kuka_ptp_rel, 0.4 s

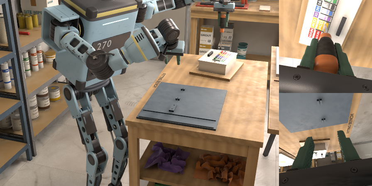R joints 91 12 -51 78 -85 101 126, 489 10 1101, -27 49 -83, -87 -48 0, 44. L joints 90 91 -52 84 -86 107 -75, 355 634 1122, 6 -10 -99, -94 -35 -2, 29. Torso joints 472. Base. Camera 1457 -1217 1678, -62 65 -43, 73 69 -1

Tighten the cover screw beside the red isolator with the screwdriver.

R: PTP_REL {A1 -0.02, A2 0.04, A3 0.02, A4 0.13, A5 0.02, A6 0.00, A7 0.08}
L: PTP_REL {A1 -0.06, A2 -2.93, A3 1.92, A4 -11.41, A5 -11.03, A6 2.65, A7 -2.57}
L: GRIP(0.0)
